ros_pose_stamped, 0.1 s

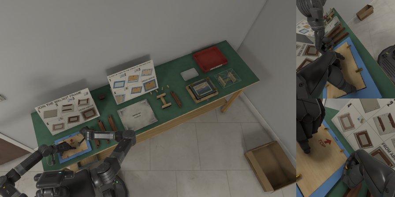R 442 -132 14, -1 0 -100, 92 40 -1, 1, tips 18 34 107, 19 55 107, 7 44 69, -10 40 62, -21 40 57. L 370 32 25, 0 0 -100, -7 100 0, 69, tips 16 11 122, 16 -103 124, 6 -44 74, -10 -40 66, -21 -39 60. Base. Camera -244 -359 1709, 41 -21 -89, -43 -90 1
right_pose: {position: {x: 0.4415, y: -0.1316, z: 0.0135}, orientation: {x: -0.549, y: -0.836, z: 0.002, w: 0.003}}
right_gripper: {position: 0.0007}
right_thumb: {thumb_x: 0.0177, thumb_y: 0.0340, thumb_z: 0.1067}
right_index: {index_x: 0.0189, index_y: 0.0554, index_z: 0.1074}
right_middle: {middle_x: 0.0067, middle_y: 0.0439, middle_z: 0.0692}
right_ring: {ring_x: -0.0098, ring_y: 0.0405, ring_z: 0.0623}
right_little: {little_x: -0.0210, little_y: 0.0398, little_z: 0.0566}
left_pose: {position: {x: 0.3698, y: 0.0320, z: 0.0248}, orientation: {x: -0.034, y: 0.999, z: -0.001, w: 0.002}}
left_gripper: {position: 0.0693}
left_thumb: {thumb_x: 0.0161, thumb_y: 0.0112, thumb_z: 0.1224}
left_index: {index_x: 0.0156, index_y: -0.1028, index_z: 0.1242}
left_middle: {middle_x: 0.0061, middle_y: -0.0435, middle_z: 0.0744}
left_ring: {ring_x: -0.0099, ring_y: -0.0400, ring_z: 0.0664}
left_little: {little_x: -0.0213, little_y: -0.0386, little_z: 0.0597}
base: {forward: 0.0000, left: 0.0000, turn_left: 0.000}

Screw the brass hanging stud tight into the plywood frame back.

right_pose: {position: {x: 0.4408, y: -0.1322, z: 0.0129}, orientation: {x: -0.680, y: -0.733, z: 0.004, w: 0.000}}
right_gripper: {position: 0.0000}
right_thumb: {thumb_x: 0.0181, thumb_y: 0.0369, thumb_z: 0.1048}
right_index: {index_x: 0.0199, index_y: 0.0511, index_z: 0.1060}
right_middle: {middle_x: 0.0067, middle_y: 0.0436, middle_z: 0.0698}
right_ring: {ring_x: -0.0099, ring_y: 0.0404, ring_z: 0.0623}
right_little: {little_x: -0.0214, little_y: 0.0398, little_z: 0.0559}
left_pose: {position: {x: 0.3672, y: 0.0368, z: 0.0101}, orientation: {x: -0.037, y: 0.999, z: 0.014, w: -0.002}}
left_gripper: {position: 0.0542}
left_thumb: {thumb_x: 0.0186, thumb_y: 0.0085, thumb_z: 0.1229}
left_index: {index_x: 0.0154, index_y: -0.0914, index_z: 0.1270}
left_middle: {middle_x: 0.0066, middle_y: -0.0438, middle_z: 0.0745}
left_ring: {ring_x: -0.0101, ring_y: -0.0402, ring_z: 0.0665}
left_little: {little_x: -0.0209, little_y: -0.0385, little_z: 0.0597}
base: {forward: -0.0001, left: -0.0001, turn_left: 0.000}
